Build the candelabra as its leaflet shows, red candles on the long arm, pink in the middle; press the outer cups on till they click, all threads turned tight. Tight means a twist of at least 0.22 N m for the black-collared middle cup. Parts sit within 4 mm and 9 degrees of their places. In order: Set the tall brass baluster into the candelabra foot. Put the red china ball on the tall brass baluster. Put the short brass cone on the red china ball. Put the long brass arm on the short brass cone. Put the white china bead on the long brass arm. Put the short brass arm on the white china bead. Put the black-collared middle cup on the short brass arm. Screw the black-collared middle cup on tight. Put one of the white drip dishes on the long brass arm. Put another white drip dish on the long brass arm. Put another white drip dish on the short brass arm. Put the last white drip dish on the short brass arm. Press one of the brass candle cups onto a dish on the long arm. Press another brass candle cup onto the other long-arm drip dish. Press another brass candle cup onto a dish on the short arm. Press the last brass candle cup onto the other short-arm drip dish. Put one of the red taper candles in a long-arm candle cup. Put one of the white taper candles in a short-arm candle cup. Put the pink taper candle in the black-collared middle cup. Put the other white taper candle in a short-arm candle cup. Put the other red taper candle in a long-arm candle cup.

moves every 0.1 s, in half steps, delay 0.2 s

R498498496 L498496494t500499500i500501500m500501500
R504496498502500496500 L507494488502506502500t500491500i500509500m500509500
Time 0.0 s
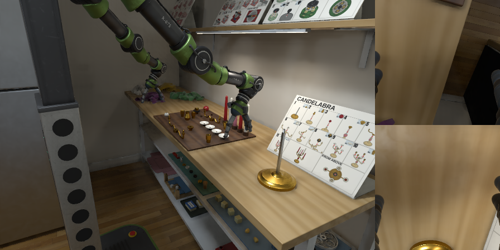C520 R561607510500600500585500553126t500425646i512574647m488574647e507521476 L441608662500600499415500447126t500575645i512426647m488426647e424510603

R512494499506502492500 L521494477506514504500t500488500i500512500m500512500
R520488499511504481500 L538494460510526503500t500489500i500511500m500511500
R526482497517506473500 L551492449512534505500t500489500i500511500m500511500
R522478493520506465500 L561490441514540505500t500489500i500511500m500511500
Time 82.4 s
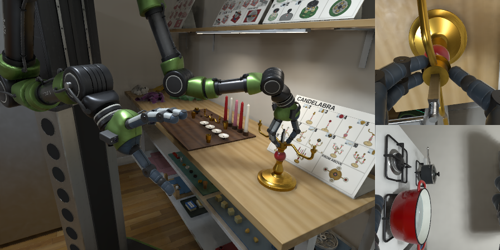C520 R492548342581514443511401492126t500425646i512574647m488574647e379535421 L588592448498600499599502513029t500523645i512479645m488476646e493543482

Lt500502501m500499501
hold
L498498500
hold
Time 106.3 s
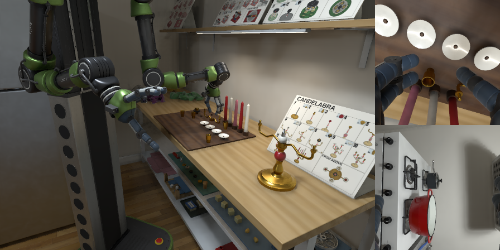C520 R481548386581514443511401492126t500425646i512574647m488574647e368535466 L539601572510599502433506574044t500531646i512470647m488470646e462548540

L501522586500452494500
L502520586498452494500
L500520584498450494500
L500520584498450494500
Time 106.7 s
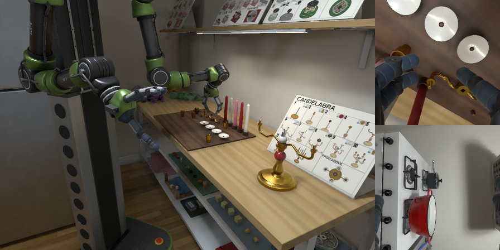C520 R481548386581514443511401492126t500425646i512574647m488574647e368535466 L540605587513599504415509551044t500531646i512470647m488470646e468547545

L502520582498450494500
L502520582498452496500
L502520578496452498500
L502528570494454504500
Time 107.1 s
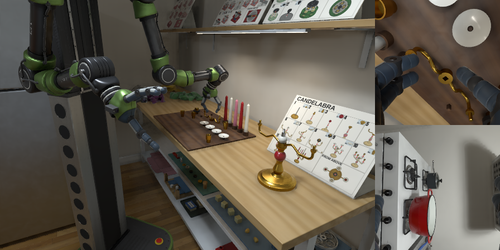C520 R481548386581514443511401492126t500425646i512574647m488574647e368535466 L541609602515599506404513524044t500531646i512470647m488470646e476544552

L503534560491456511500
L502540542487466519500
L503538524485476523500
L500524508489488519500
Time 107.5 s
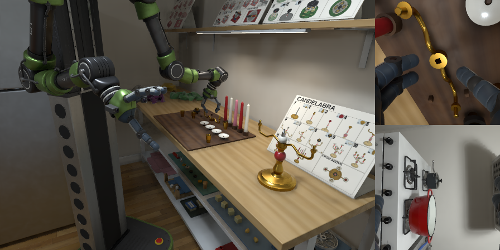C520 R481548386581514443511401492126t500425646i512574647m488574647e368535466 L541614613510599505401510497044t500531646i512470647m488470646e487539563

hold
L496500496
hold
hold
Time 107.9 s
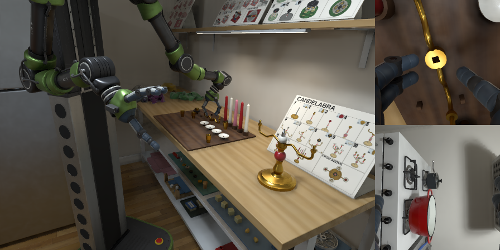C520 R481548386581514443512401492126t500425646i512574647m488574647e368535466 L542619616500600500401500489044t500531646i512470647m488470646e494533569

hold
hold
hold
L498498498
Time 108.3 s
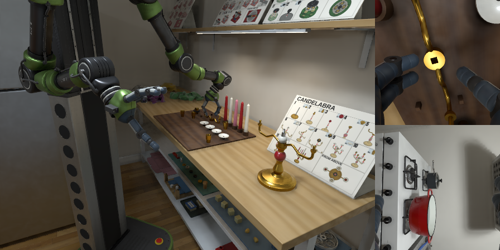C520 R481548386581514443511401492126t500425646i512574647m488574647e368535465 L541619615500600500401500489044t500531646i512470647m488470646e494533569

hold
hold
L500514496
L504528494t500495500i500504500m500504500
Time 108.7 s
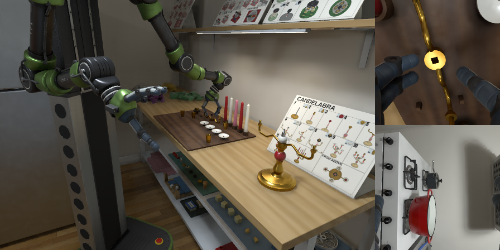C520 R481548386581514443511401492126t500425646i512574647m488574647e368535466 L542619615500600500401500489044t500531646i512470647m488470646e494534569

L504540494t500488500i500512500m500511500
L502540496502502498500t500488500i500512500m500511500
L500528498t500492500i500511500m500511500
L498514498t500493498i500505499m500505499
